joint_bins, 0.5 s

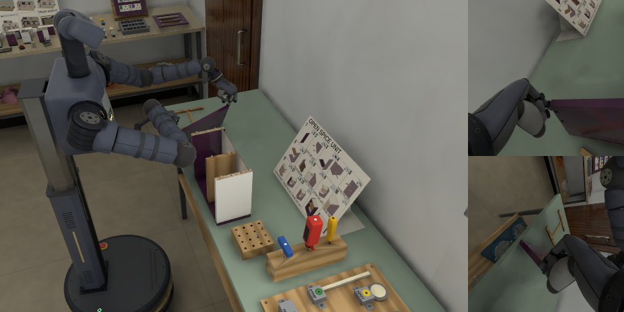R joints 65 3 -95 113 30 -74 3, 368 152 985, 57 -11 -81, -10 97 -21, 0, tips 21 44 80, 19 41 120, 6 43 74, -10 40 66, -22 38 60. L joints 40 41 -26 81 59 -69 -14, 633 322 991, 0 -1 -100, -90 45 0, 0, tips 21 -44 80, 23 -45 124, 6 -43 74, -10 -40 66, -23 -39 60. Torso joints 798. Base. Camera 315 -1397 2086, 15 76 -63, 98 -19 1

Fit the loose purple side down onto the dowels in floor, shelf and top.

128 127 128 127 128 127 128 0 128 128 128 129 124 127 128 128 128 128 128 128 128 128 128 127 129 129 128 129 128 127 0 128 128 128 126 124 129 128 128 128 128 128 128 128 128 128 128 128 128 128
